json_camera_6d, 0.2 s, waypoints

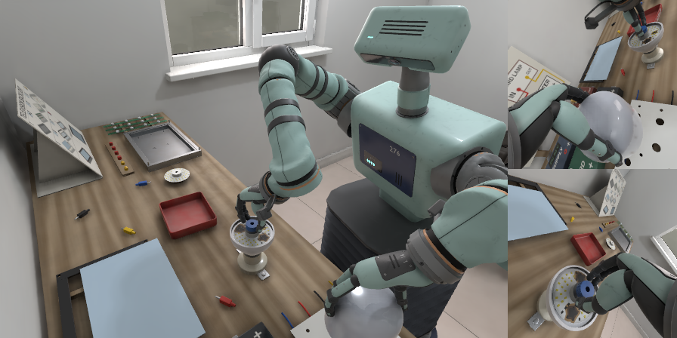R -5 118 667, 0 84 54, -69 -39 61, 32, tips 13 17 105, 17 62 105, 4 61 105. L 159 194 433, 0 84 54, 100 1 -2, 81, tips 13 13 102, 19 -89 104, 4 -89 105. Base. Camera 591, 0 -84 -54
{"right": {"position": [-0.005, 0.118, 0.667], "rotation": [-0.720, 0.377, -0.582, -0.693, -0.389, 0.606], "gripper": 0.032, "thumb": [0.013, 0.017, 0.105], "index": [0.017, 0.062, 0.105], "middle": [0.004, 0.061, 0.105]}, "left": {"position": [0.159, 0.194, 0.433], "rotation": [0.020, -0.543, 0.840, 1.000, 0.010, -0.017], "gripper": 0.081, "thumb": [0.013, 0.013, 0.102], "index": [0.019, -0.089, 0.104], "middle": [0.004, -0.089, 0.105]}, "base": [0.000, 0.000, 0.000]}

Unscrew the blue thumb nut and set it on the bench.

{"right": {"position": [-0.004, 0.118, 0.668], "rotation": [-0.943, 0.182, -0.278, -0.332, -0.511, 0.793], "gripper": 0.031, "thumb": [0.013, 0.017, 0.105], "index": [0.017, 0.062, 0.105], "middle": [0.004, 0.061, 0.106]}, "left": {"position": [0.159, 0.194, 0.433], "rotation": [0.020, -0.543, 0.840, 1.000, 0.010, -0.017], "gripper": 0.074, "thumb": [0.012, -0.007, 0.105], "index": [0.016, -0.061, 0.106], "middle": [0.005, -0.075, 0.106]}, "base": [0.000, 0.000, 0.000]}
